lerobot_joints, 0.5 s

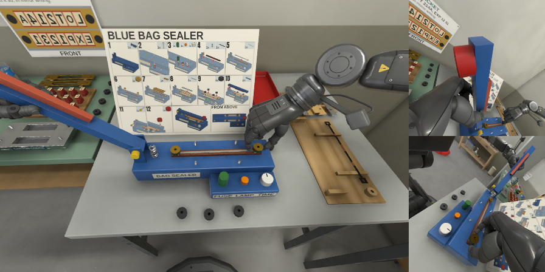R joints 137 54 -129 112 -42 52 121, 421 -166 88, 0 -1 -100, -6 100 -1, 18, tips 15 24 124, 15 70 126, 6 43 73, -10 40 64, -22 40 58. L joints 98 97 -84 117 164 -36 11, 432 269 243, -3 -99 -17, -100 3 0, 16, tips 15 -25 124, 15 -66 126, 6 -45 62, -10 -43 55, -22 -41 51. Torso joints 171. Base. Head -4 40. Camera 166 -5 446, 64 -5 -77, -7 -100 1
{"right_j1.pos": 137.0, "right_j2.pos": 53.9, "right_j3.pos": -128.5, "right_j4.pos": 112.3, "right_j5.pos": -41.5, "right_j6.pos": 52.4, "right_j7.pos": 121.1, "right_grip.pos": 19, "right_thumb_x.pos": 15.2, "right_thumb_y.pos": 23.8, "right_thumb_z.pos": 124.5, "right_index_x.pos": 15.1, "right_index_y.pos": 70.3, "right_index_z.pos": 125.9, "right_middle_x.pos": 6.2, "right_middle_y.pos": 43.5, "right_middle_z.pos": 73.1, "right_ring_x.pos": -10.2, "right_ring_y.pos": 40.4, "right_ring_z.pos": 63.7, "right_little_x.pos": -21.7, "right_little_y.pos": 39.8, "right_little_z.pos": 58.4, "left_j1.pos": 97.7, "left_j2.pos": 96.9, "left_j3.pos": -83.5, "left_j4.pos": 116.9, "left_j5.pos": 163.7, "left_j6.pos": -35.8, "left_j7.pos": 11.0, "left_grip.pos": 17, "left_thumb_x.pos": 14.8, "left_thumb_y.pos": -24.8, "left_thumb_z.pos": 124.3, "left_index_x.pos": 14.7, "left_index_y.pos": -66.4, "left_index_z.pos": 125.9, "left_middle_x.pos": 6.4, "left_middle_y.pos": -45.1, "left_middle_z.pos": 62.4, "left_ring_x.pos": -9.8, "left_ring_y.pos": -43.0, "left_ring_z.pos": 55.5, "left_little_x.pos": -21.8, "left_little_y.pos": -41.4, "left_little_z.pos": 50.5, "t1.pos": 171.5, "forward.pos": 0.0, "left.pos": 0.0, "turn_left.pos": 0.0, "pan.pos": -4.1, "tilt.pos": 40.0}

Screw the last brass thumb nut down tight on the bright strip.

{"right_j1.pos": 123.4, "right_j2.pos": 36.5, "right_j3.pos": -116.1, "right_j4.pos": 92.9, "right_j5.pos": -37.5, "right_j6.pos": 91.9, "right_j7.pos": 66.4, "right_grip.pos": 19, "right_thumb_x.pos": 15.5, "right_thumb_y.pos": 23.5, "right_thumb_z.pos": 124.5, "right_index_x.pos": 14.9, "right_index_y.pos": 69.6, "right_index_z.pos": 125.8, "right_middle_x.pos": 6.0, "right_middle_y.pos": 43.7, "right_middle_z.pos": 73.7, "right_ring_x.pos": -10.2, "right_ring_y.pos": 40.4, "right_ring_z.pos": 66.1, "right_little_x.pos": -20.9, "right_little_y.pos": 38.6, "right_little_z.pos": 59.8, "left_j1.pos": 97.7, "left_j2.pos": 96.9, "left_j3.pos": -83.6, "left_j4.pos": 116.9, "left_j5.pos": 163.8, "left_j6.pos": -35.9, "left_j7.pos": 11.0, "left_grip.pos": 1, "left_thumb_x.pos": 17.5, "left_thumb_y.pos": -39.7, "left_thumb_z.pos": 120.5, "left_index_x.pos": 16.8, "left_index_y.pos": -50.8, "left_index_z.pos": 121.6, "left_middle_x.pos": 6.4, "left_middle_y.pos": -45.2, "left_middle_z.pos": 62.3, "left_ring_x.pos": -9.9, "left_ring_y.pos": -43.2, "left_ring_z.pos": 55.1, "left_little_x.pos": -21.4, "left_little_y.pos": -41.4, "left_little_z.pos": 50.6, "t1.pos": 172.1, "forward.pos": 0.1, "left.pos": -0.1, "turn_left.pos": 0.0, "pan.pos": -4.0, "tilt.pos": 40.0}
